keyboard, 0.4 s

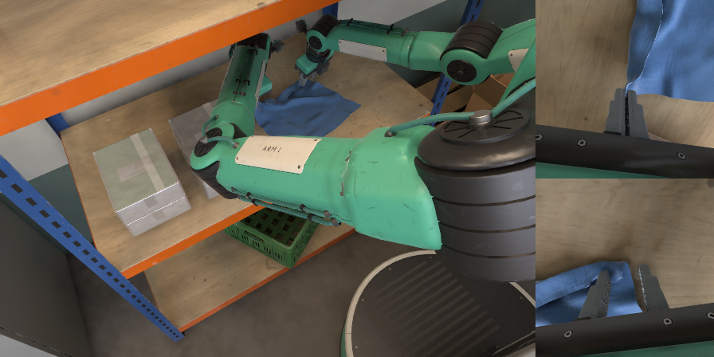R 67 795 949, -17 94 30, 75 -7 66, 34. L -99 736 805, -12 96 25, 56 27 -78, 1. Camera 1412, -6 81 58, 100 7 0

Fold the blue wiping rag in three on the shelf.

R> a2 r1 s1 x10 L> x1
